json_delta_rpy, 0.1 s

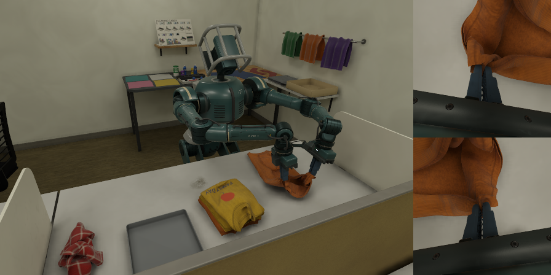R 549 -7 102, 4 16 -99, 98 -19 1, 4. L 579 123 100, -4 -17 -99, -98 21 0, 4. Base. Camera 1126 -672 706, -78 42 -46, 47 88 0

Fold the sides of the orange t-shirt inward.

{"right": {"position": {"x": -2.8, "y": 0.5, "z": 4.6}, "grip": 0.00}, "left": {"position": {"x": -2.8, "y": 0.8, "z": 4.4}, "grip": 0.05}}
